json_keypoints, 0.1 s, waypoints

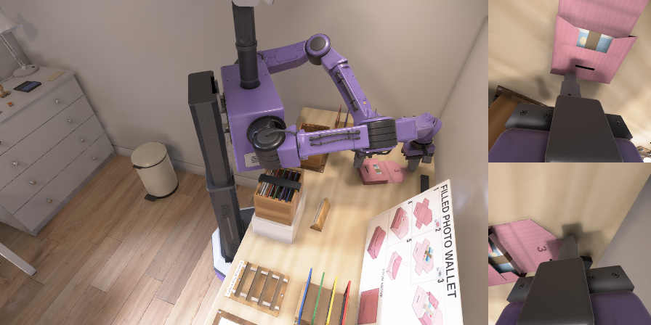R 639 -154 813, 7 0 -100, 99 -11 7, 0. L 436 -109 835, 1 -1 -100, -10 -99 1, 0. Base. Camera -47 -869 1693, 3 71 -70, 99 -14 -9
{"right": {"points": [630.0, -153.9, 932.4, 628.9, -153.3, 812.0, 648.8, -155.5, 813.4]}, "left": {"points": [434.4, -108.2, 954.7, 434.7, -119.2, 834.8, 436.7, -99.3, 834.7]}, "base": [0.0, 0.0, 0.000]}

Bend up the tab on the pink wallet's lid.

{"right": {"points": [624.6, -153.8, 928.2, 623.4, -153.1, 807.8, 643.7, -155.3, 809.3]}, "left": {"points": [434.3, -108.2, 944.8, 434.6, -118.5, 824.8, 436.6, -98.3, 824.8]}, "base": [-0.2, 0.0, 0.001]}
